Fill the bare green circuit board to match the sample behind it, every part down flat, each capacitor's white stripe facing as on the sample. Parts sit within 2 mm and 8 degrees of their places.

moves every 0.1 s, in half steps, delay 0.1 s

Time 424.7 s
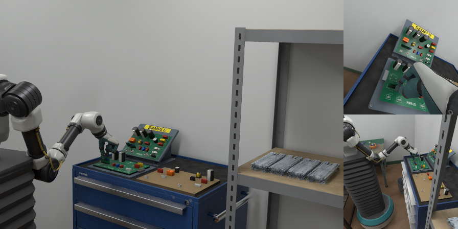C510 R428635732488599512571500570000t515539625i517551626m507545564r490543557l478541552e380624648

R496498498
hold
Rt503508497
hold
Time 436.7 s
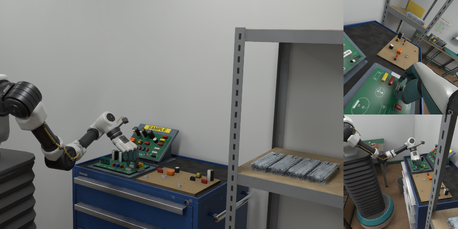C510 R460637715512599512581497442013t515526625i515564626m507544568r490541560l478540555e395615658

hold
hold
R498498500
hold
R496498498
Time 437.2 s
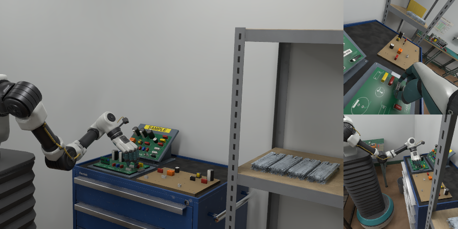C510 R460638715512599512581497442013t515526625i515564626m507544568r490541560l478540555e395615658

R496498498
hold
R498498498
hold
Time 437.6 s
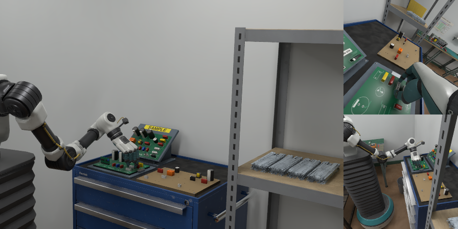C510 R460638715512599512581497442013t515526625i515564626m507544568r490541560l478540555e394615657

hold
hold
R498500498
R498502498
R498502498
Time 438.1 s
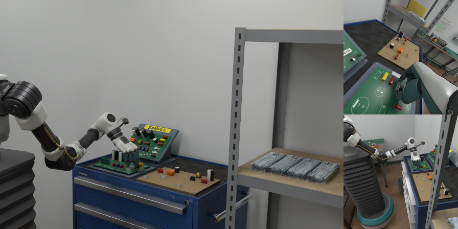C510 R460639715512599512581497442013t515526625i515564626m507544568r490541560l478540555e395615657

hold
hold
R496496500
hold
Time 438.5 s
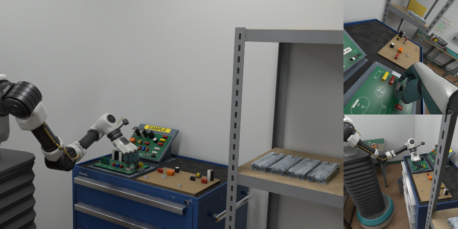C510 R460639715512599512581497442013t515526625i515564626m507544568r490541560l478540555e394615657

Rt501503499i500497499
R498494498t500499500i500499500
Rt500498500i500502500
Rt500496500i500504500
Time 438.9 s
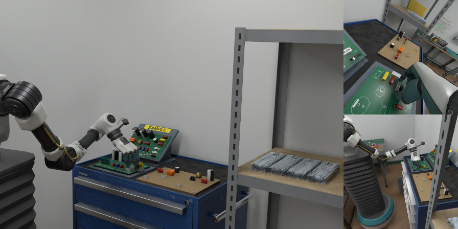C510 R460639715512599512581497442016t515524625i515566626m507544568r490541560l478540555e394615657

R496494498t500496500
R496490498t500499500i500504500m500500501r500500501l500500501
R498488498t500502500i500502500m500500502r500500502l500499502
R498484500r500500503l501498503
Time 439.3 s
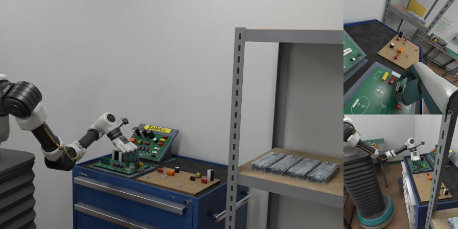C510 R460638715512599512581497442019t515523625i515570626m507544569r490541562l478540556e395615657

R498484500i500499500m500500502l501499503
Rm500500502r500500502
Ri500499499m500500502r500500502l500500502
Rm500500502
